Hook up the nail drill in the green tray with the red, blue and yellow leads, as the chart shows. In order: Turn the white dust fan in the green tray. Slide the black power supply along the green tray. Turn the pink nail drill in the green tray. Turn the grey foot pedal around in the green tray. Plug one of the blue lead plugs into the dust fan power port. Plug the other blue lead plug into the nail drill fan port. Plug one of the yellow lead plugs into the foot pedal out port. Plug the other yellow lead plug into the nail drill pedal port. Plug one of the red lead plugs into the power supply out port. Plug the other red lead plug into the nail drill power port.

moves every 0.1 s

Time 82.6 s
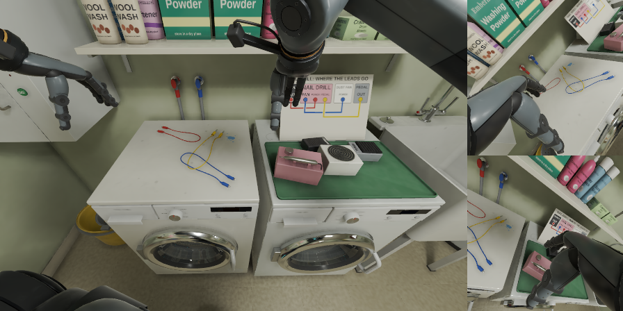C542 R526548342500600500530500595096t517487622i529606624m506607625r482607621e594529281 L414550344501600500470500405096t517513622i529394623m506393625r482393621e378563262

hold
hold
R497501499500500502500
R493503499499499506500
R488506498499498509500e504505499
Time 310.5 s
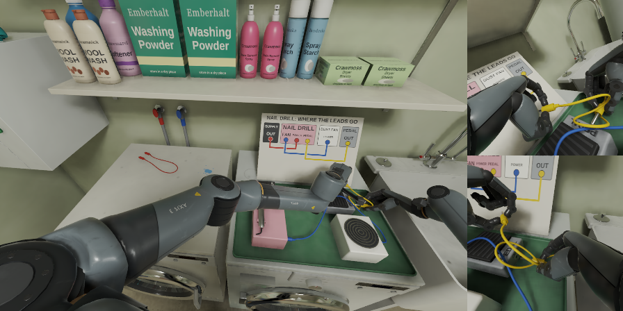C542 R631652346446584505518506598000t522540624i525564623m506544575r487541567e616589242 L607638363540589523448542426002t518468608i525444609m506455563r486457556e492584307

R496500501 L500515502e508501493
R495499501 L500511501t501493496e506502494
R495499500 L500509500e505502495
R496500500 L500508500e504502495
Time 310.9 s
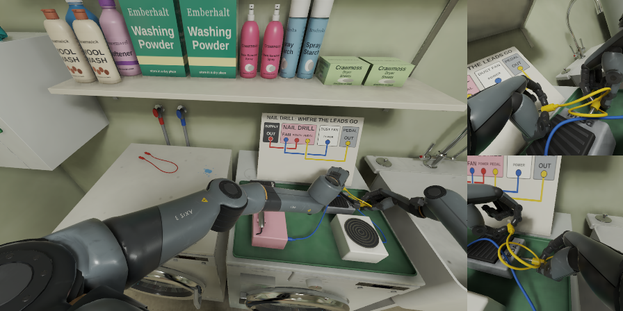C542 R630651347446584505518506598000t522540624i525564623m506544575r487541567e617589241 L607642364540589523449543426001t517467607i525444609m506455563r486457556e495584305

R496501501 L499508501e503502496
R497502502500500501500 L500508501
R497502502 Lt502496499
R496502502
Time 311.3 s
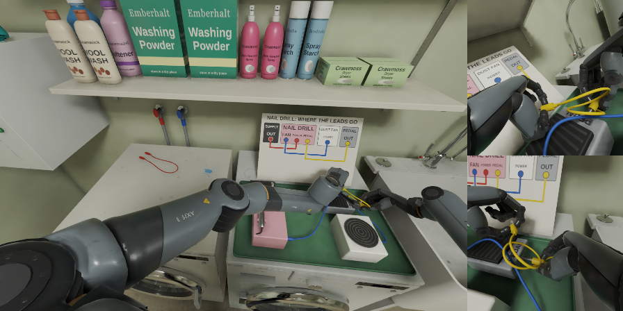C542 R628651347445584505518506598000t522540624i525564623m506544575r487541567e617590241 L607643364539589523448542425000t517466605i525443610m506455563r486457556e496584305

hold
hold
hold
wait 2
R502502502 Lt501497500i499508495
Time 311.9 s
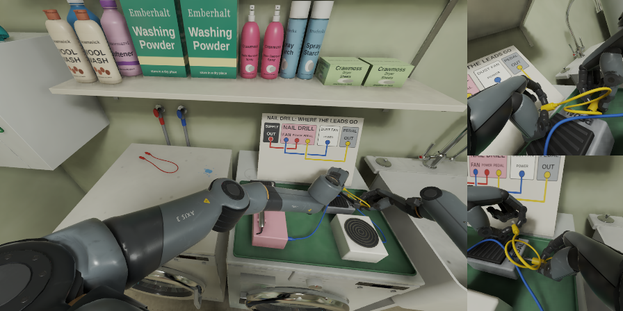C542 R627651347445584505518506598000t522540624i525564623m506544575r487541567e617590241 L607643364539589523448541425000t517466605i525443610m506455563r486457556e496584305

R502503503
L500507501
hold
hold
R501501501
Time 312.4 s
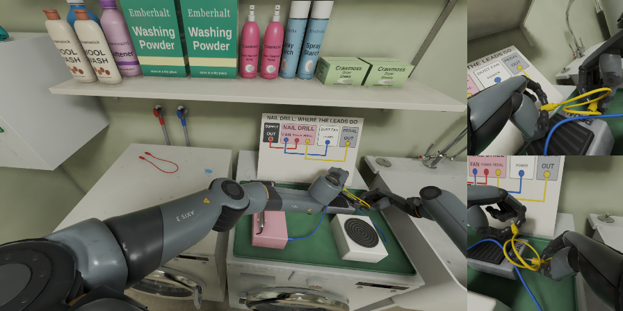C542 R628652348445584505518506598000t522540624i525564623m506544575r487541567e617590242 L607643364539589523448542425000t517466606i525443610m506455563r486457556e496584305

hold
hold
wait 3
Lt501497500i499509494
hold
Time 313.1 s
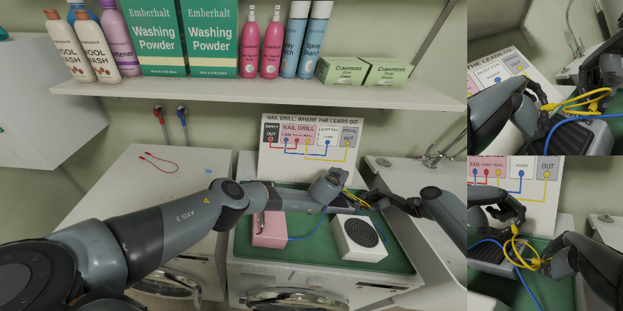C542 R628652347445584505518506598000t522540624i525564623m506544575r487541567e617590242 L607643364539589523448542425000t517466606i525443610m506455563r486457556e496584305

hold
hold
hold
hold
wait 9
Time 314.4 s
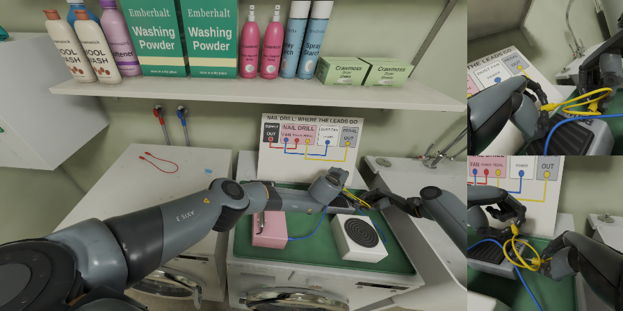C542 R628652347445584505518506598000t522540624i525564623m506544575r487541567e617590242 L607643364539589523448542425001t517466606i525443609m506455563r486457556e496584305

hold
hold
Lt501498501i499509494
hold
hold
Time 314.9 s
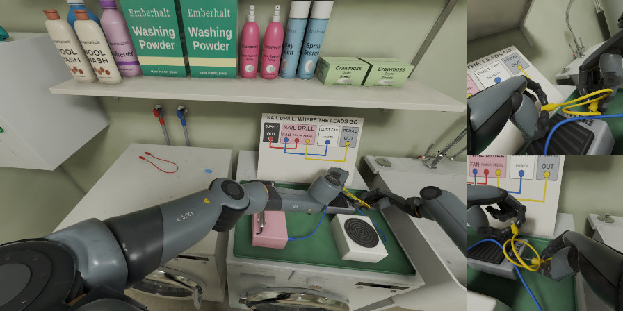C542 R628652347445584505518506598000t522540624i525564623m506544575r487541567e617590242 L607643364539589523448542425001t517467607i525443609m506455563r486457556e496584305

hold
hold
R499502501 L501509500
R497502502 L502510500
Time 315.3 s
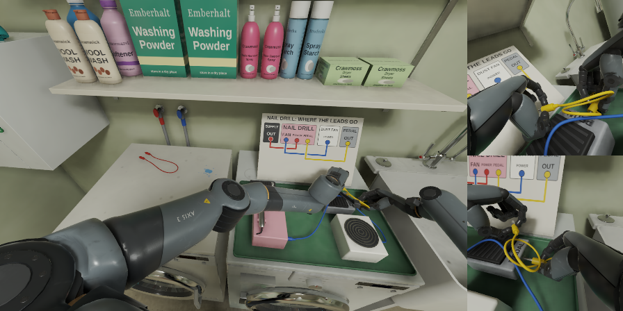C542 R627652347445584505518506598000t522540624i525564623m506544575r487541567e617590242 L608643364539589523448542425001t517467608i525444608m506455563r486457556e496584305

R497502502 Lt501495497i499507497
R497502503
L501510501
hold
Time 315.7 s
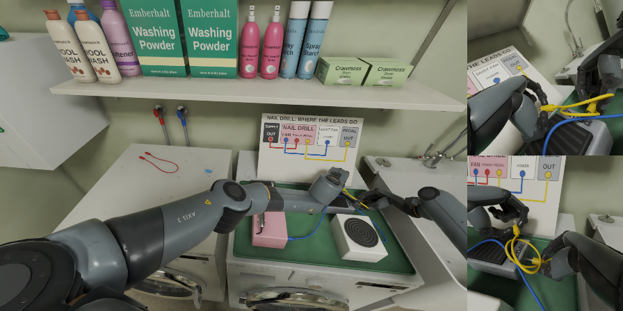C542 R627652348446584505518506598000t521541624i525565623m506544575r487541567e617590241 L608643364539590522448541425001t516466606i525443609m506455563r486457556e497584305

hold
hold
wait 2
R497502501
R495502500500500500500
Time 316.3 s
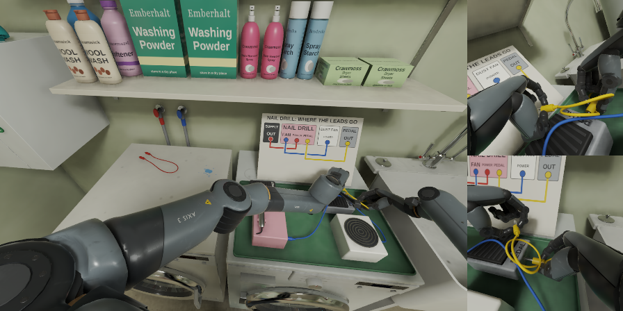C542 R626651347446584506519506598000t521541624i525565624m506544575r487541567e617590241 L608643364538590522448541425001t516466606i525443609m506455563r486457556e497584304

R493503500500504500500
R489503500499505500500
R490503504499496501500 L500510502502500498500
R493503508500489501500
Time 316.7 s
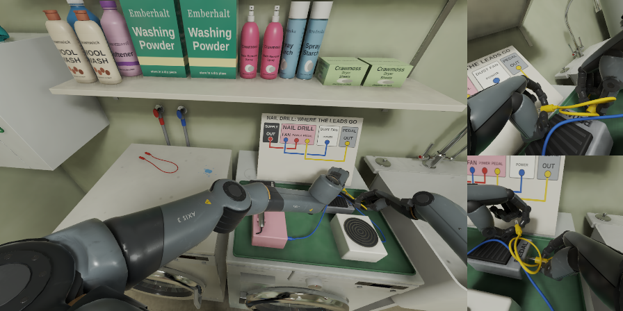C541 R625652347446584506521506598000t521543623i525567624m506544575r487541567e618591239 L608643364538590522448541425001t515467606i525444609m506455563r486457556e497584305

R494502505500497501500
R494502500500507501500
R497502501500501500500
R498502506500490501500
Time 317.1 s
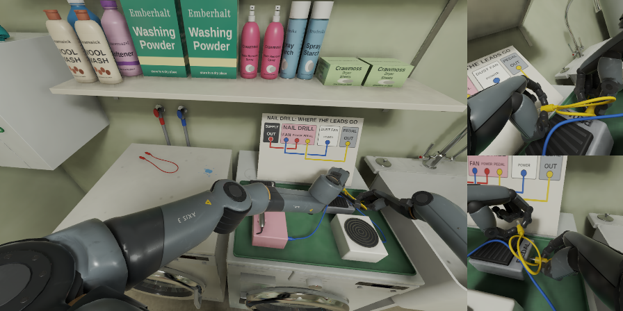C541 R624652347446584507521506598000t521544623i525567624m506544575r487541567e618591239 L608643364538590522447541425001t516467606i525444609m506455563r486457556e497584305

R498504506500493505500
R496504502500502506500e500500500 L500510502
R495501501500504498500
R495498501499502490500
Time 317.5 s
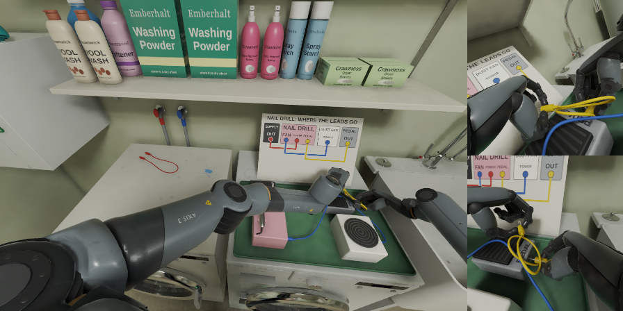C542 R623652347444583506518506598000t521543623i525567624m506544575r487541567e617590240 L608643364538590522447541425001t515467606i525444609m506455563r486457556e497584304

R495500501499504496500
R496503501500505505500
R498504504501496506500
R498503507500488503500
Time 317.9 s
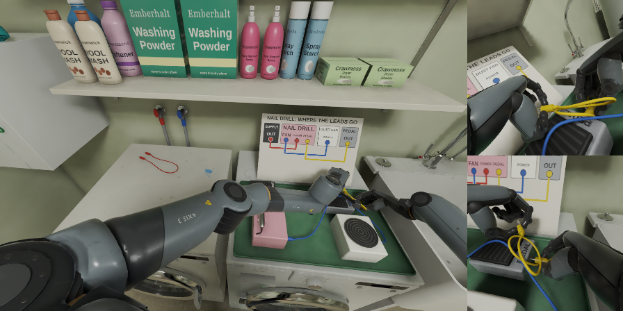C542 R623652347445583507521506598000t521544623i525567624m506544575r487541567e618590239 L608643364538590522447541425001t515466606i525444609m506455563r486457556e497584304

R497502506500493501500
R496501502500502499500
hold
R496501502500501500500
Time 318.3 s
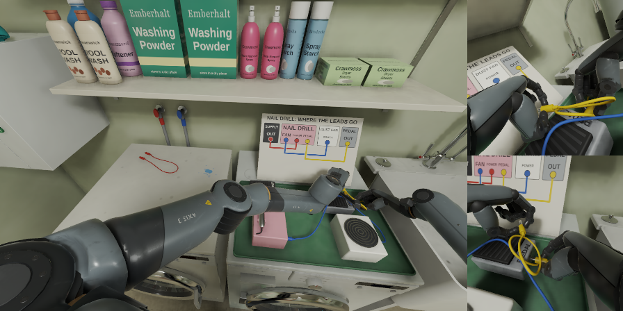C542 R623652347446584506518505598000t521543623i525567624m506544575r487541567e618590240 L608643364538590522447541426001t515467606i525444609m506455563r486457556e497584304

hold
hold
hold
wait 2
R497501505
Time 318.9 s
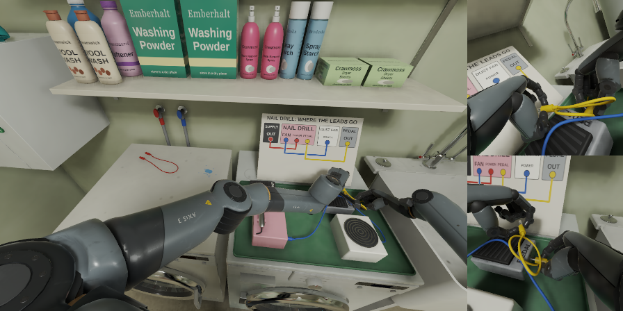C542 R623652347446584506519505598000t521543623i525567624m506544575r487541567e618590239 L608643364538590522447541426001t515467606i525444609m506455563r486457556e497584304

R497501506
R496501505500501501500
R496501504500502500500
R496501505500498500500
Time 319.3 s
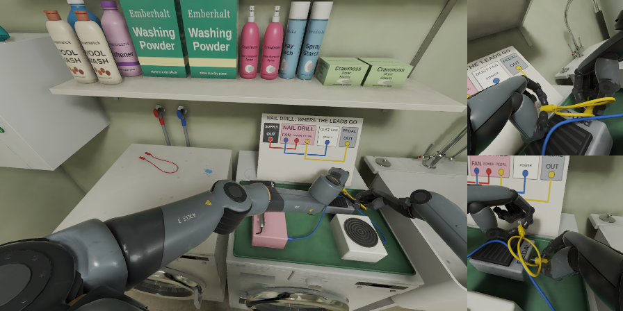C542 R623652348446584506521506598000t520543623i525566624m506544575r487541567e618590239 L608643364538590522447541426001t515466606i525444609m506455563r486457556e497584304

R496502507500494501500
R495502506500497503500
R495502504500501504500
R494501504500501500500
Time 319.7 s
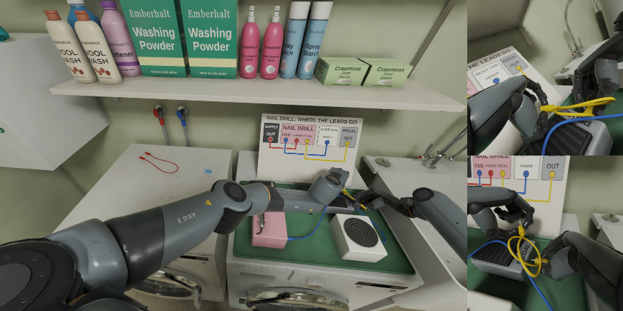C542 R623652348444583506519506598000t520542623i525566624m506544575r487541567e617591241 L608643364538590522447541426001t515467606i525444609m506455563r486457556e497584304

R493500505499500495500
R493500505500499497500
R493501505501499502500
R494502505
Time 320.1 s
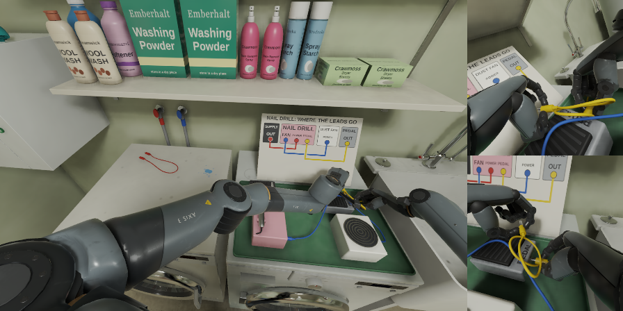C542 R622652348447584506519505598000t519542623i525566624m506544575r487541567e617590240 L608643364538590522447541426001t515466606i525444609m506455563r486457556e497584305

R494502505500499502500
hold
hold
hold
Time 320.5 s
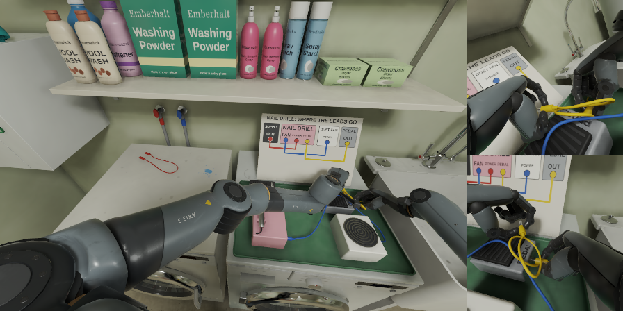C542 R622652348446584506519505598000t520542623i525566624m506544575r487541567e617590240 L608643364538590522447541426001t515466606i525444609m506455563r486457556e497584305

hold
hold
R494502503500500502500
R493503502500502503500e502499496
R493504502500502503500
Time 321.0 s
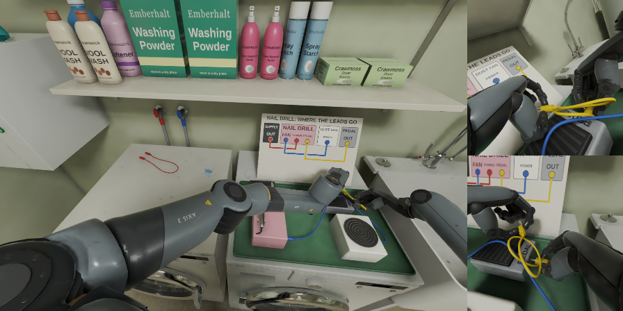C542 R622652348445583507521506598000t520543623i525566624m506544575r487541567e618590239 L608643364538590522447541426001t515467606i525444609m506455563r486457556e497584304

R493504502500502502500
R492504501
R492504501500500501500
R492504502
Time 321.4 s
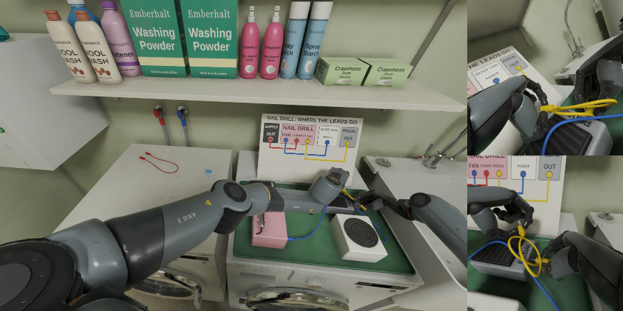C542 R622652347445583509524505597000t520544623i525567624m506544575r487541567e618590237 L608643364538590522447541426001t515467606i525444609m506455563r486457556e497584304

R492505504499499502500
R493504505
R495501505500498500500
R496499504
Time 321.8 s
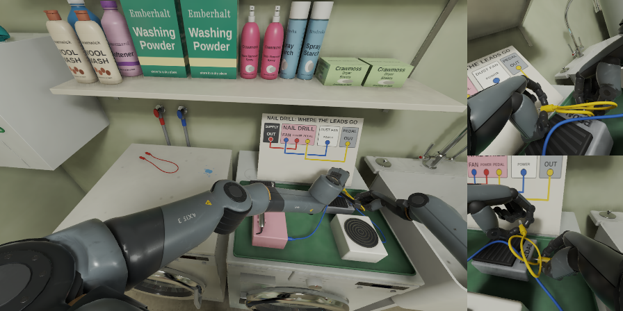C542 R621653347444582508523506597000t520545622i525566624m506544575r487541567e618590238 L608643364538590522447541426001t515467606i525444609m506455563r486457556e497584304

hold
hold
R496500503
hold
hold
R496500504
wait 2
R499501502t496482501i500498501
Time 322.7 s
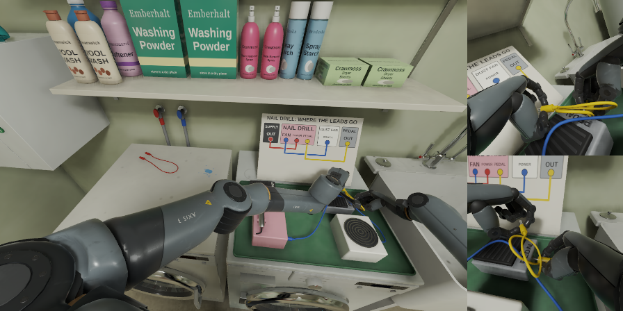C542 R621653347444583508523506597000t520545622i525566624m506544575r487541567e618590237 L608643364538590522447541426001t515467606i525444609m506455563r486457556e497584304

R501501501t495475501i500501502
R501502501t495473500
Rt498489500
Rt500501500
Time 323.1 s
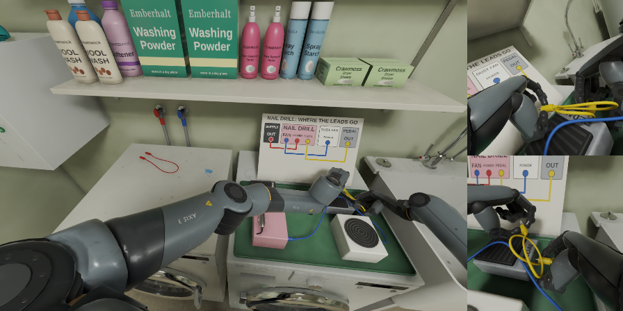C542 R621653347444582508522506597018t516521623i525568626m506544575r487541567e618591238 L608643364539590522447541426000t516466606i525444609m506455563r486457556e498584304

R503502502i500498499
R505501503500499500500
R507500504500498499500
R508498504499498499500i500498499
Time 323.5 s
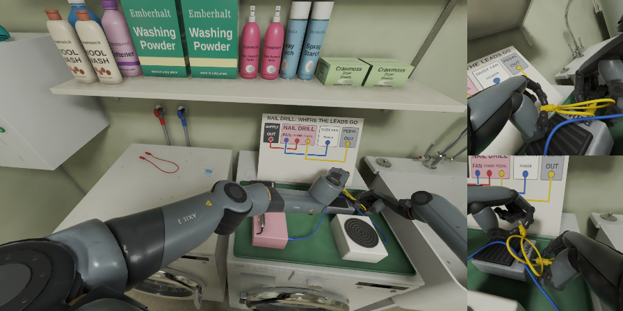C542 R623652347444583507521505598014t516525623i525567625m506544575r487541567e618590239 L608643364539589522447541426000t516466606i525443609m506455563r486457556e497584304

R509498504499498499500i500498499
R507499503500498499500
R506501503
R504501503499499500500
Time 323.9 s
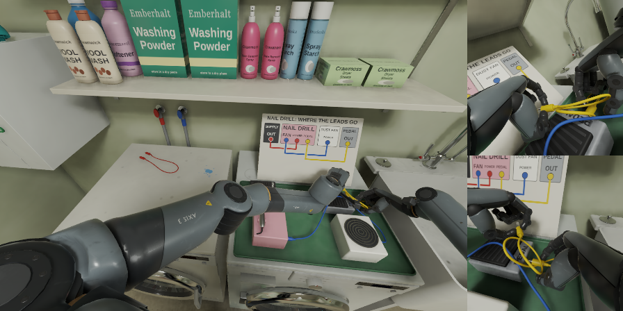C542 R625651348445584506519505598013t516525623i525566624m506544575r487541567e618589241 L608643364539589522448541426000t516466606i525443609m506455563r486457556e497584304

hold
Ri500500501
R502503502500500500500
Rt505506500i500495500
Rt504510501i499490497
